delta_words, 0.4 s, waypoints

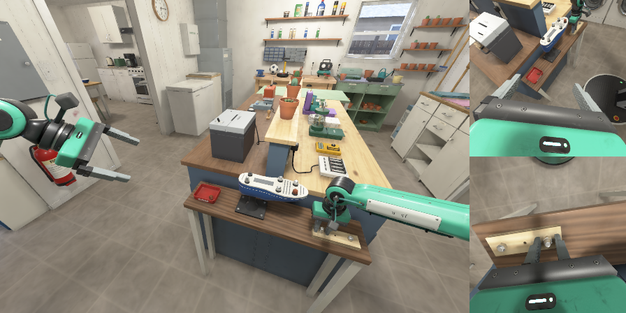R 333 587 376, 0 100 -1, -95 0 31, 29. L -275 245 360, 68 65 34, 16 32 -93, 110. Base. Camera 618, 0 55 83, 100 0 0

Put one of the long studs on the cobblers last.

R right 0 tipaway 0 close 29 L right 0 tipaway 0 B500501500
